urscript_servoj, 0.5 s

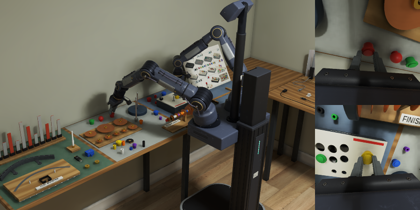R joints -25 46 3 94 -25 52 30, 458 -8 133, 0 1 -100, -26 97 1, 23. L joints 18 59 4 63 -39 32 23, 683 369 40, 39 10 -91, -25 97 0, 29. Torso joints 541. Base. Camera -1454 1953 1372, 66 -61 -44, -68 -73 0
servoj([-0.4336, 0.8040, 0.0571, 1.6377, -0.4430, 0.9128, 0.5276]) # right
rq_move(202) # right
servoj([0.3082, 1.0342, 0.0663, 1.1023, -0.6797, 0.5634, 0.3949]) # left
rq_move(188) # left
set_torso([0.541])
set_base([0.000, 0.000, 0.0000])

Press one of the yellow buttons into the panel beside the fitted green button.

servoj([-0.2037, 0.7738, 0.0279, 1.5876, -0.4651, 0.9119, 0.2764]) # right
rq_move(214) # right
servoj([0.3077, 1.0361, 0.0648, 1.1014, -0.6806, 0.5625, 0.3959]) # left
set_base([0.000, 0.000, 0.0001])
